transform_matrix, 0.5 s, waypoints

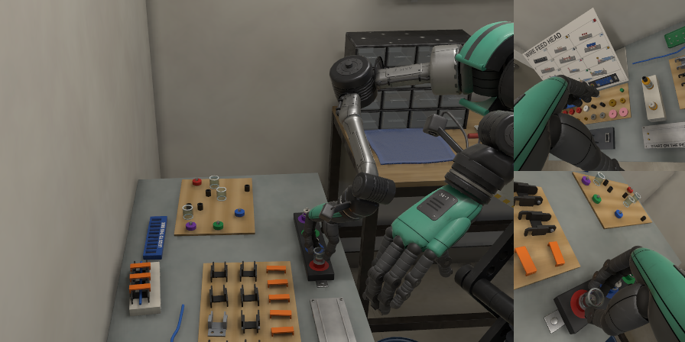R 422 -242 55, 4 -2 -100, 22 -97 3, 19, tips 14 28 125, 24 63 126, 6 61 125, -10 42 56, -22 42 51. L 564 192 321, 0 0 -100, -100 0 0, 96, tips 15 12 123, 21 -106 124, 4 -106 125, -13 -107 122, -28 -104 102. Base. Camera 1029 693 827, -39 -79 -47, -90 44 0
right matrix: 0.974 0.222 0.036 0.422 0.223 -0.974 -0.024 -0.242 0.029 0.031 -0.999 0.055; gripper: 0.019; thumb: 0.014 0.028 0.125; index: 0.024 0.063 0.126; middle: 0.006 0.061 0.125; ring: -0.010 0.042 0.056; little: -0.022 0.042 0.051
left matrix: -0.001 -1.000 -0.002 0.564 -1.000 0.001 -0.002 0.192 0.002 0.002 -1.000 0.321; gripper: 0.096; thumb: 0.015 0.012 0.123; index: 0.021 -0.106 0.124; middle: 0.004 -0.106 0.125; ring: -0.013 -0.107 0.122; little: -0.028 -0.104 0.102
base: 0.000 0.000 0.000

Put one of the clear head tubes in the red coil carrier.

right matrix: 0.973 0.226 0.036 0.422 0.227 -0.974 -0.023 -0.242 0.030 0.031 -0.999 0.067; gripper: 0.030; thumb: 0.015 0.023 0.125; index: 0.023 0.070 0.126; middle: 0.006 0.068 0.125; ring: -0.010 0.042 0.059; little: -0.022 0.040 0.054
left matrix: 0.000 -1.000 -0.001 0.564 -1.000 0.000 0.000 0.192 0.000 0.001 -1.000 0.321
